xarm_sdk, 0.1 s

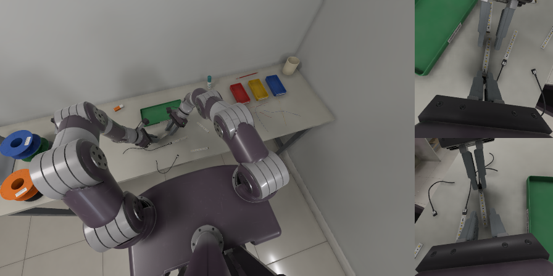R 489 59 33, -26 70 -66, 93 36 1, 28. L 458 141 41, 18 -47 -86, -93 -36 0, 11. Camera 3 -17 849, 42 -13 -90, -29 -96 0
right.set_servo_cartesian([489.4, 58.9, 32.5, 179.3, -48.6, 111.4])
right.set_gripper_position(253)
left.set_servo_cartesian([457.9, 140.9, 40.5, 179.9, -30.5, -69.1])
left.set_gripper_position(96)

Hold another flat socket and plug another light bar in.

right.set_servo_cartesian([491.3, 51.7, 38.9, 179.3, -48.7, 111.5])
left.set_servo_cartesian([458.3, 151.4, 43.0, 179.9, -30.5, -68.1])
left.set_gripper_position(0)
